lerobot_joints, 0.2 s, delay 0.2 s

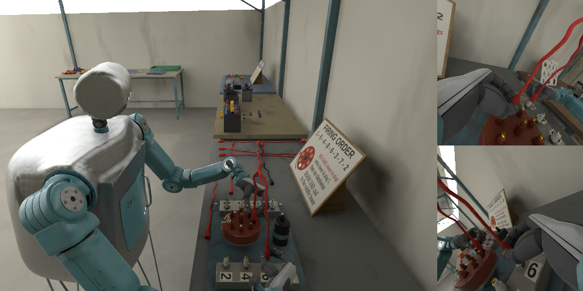R joints 38 12 -3 66 95 -75 -2, 554 -101 97, -33 93 -15, 94 34 5, 13, tips 15 31 124, 21 59 126, 4 59 126. L joints 28 15 -11 100 70 -62 28, 527 54 126, -15 -91 -39, -99 17 -1, 12, tips 16 -32 124, 21 -60 126, 4 -59 125. Torso joints 269. Base. Camera 442 -674 699, -4 91 -41, 100 4 -2
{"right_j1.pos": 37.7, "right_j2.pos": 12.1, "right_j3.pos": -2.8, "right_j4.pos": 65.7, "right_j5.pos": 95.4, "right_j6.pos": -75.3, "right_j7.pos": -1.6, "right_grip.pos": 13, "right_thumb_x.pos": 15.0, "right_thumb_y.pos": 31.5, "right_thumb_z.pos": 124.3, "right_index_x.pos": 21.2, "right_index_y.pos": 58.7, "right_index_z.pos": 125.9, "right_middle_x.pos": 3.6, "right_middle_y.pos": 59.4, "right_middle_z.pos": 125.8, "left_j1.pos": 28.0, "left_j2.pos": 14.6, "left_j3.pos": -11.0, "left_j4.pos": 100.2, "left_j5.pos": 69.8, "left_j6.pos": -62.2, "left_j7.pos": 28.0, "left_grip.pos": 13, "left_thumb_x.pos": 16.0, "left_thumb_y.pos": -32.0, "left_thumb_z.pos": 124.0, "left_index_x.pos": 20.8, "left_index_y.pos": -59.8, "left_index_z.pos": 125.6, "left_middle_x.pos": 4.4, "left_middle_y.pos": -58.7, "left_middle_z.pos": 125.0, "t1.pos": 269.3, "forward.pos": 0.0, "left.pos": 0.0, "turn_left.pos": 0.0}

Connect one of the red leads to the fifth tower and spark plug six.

{"right_j1.pos": 38.1, "right_j2.pos": 11.0, "right_j3.pos": -2.0, "right_j4.pos": 60.7, "right_j5.pos": 96.6, "right_j6.pos": -75.9, "right_j7.pos": -8.7, "right_grip.pos": 0, "right_thumb_x.pos": 17.2, "right_thumb_y.pos": 58.4, "right_thumb_z.pos": 114.3, "right_index_x.pos": 20.1, "right_index_y.pos": 41.7, "right_index_z.pos": 117.9, "right_middle_x.pos": 4.5, "right_middle_y.pos": 49.4, "right_middle_z.pos": 120.8, "left_j1.pos": 26.2, "left_j2.pos": 13.8, "left_j3.pos": -10.7, "left_j4.pos": 98.1, "left_j5.pos": 71.7, "left_j6.pos": -59.5, "left_j7.pos": 21.8, "left_grip.pos": 1, "left_thumb_x.pos": 19.0, "left_thumb_y.pos": -57.0, "left_thumb_z.pos": 114.0, "left_index_x.pos": 19.9, "left_index_y.pos": -42.8, "left_index_z.pos": 118.6, "left_middle_x.pos": 4.4, "left_middle_y.pos": -51.9, "left_middle_z.pos": 121.3, "t1.pos": 269.0, "forward.pos": 0.2, "left.pos": 0.3, "turn_left.pos": 0.0}
